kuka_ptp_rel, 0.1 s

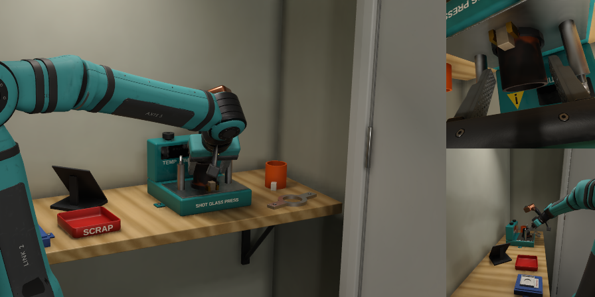R joints 30 -17 123 47 59 -82, 548 -123 95, 60 38 -71, -54 84 0, 66. Camera -1045 -707 573, 92 31 -25, 33 -94 2

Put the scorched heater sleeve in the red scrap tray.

PTP_REL {A1 -0.79, A2 0.28, A3 0.08, A4 0.08, A5 -0.80, A6 0.29}
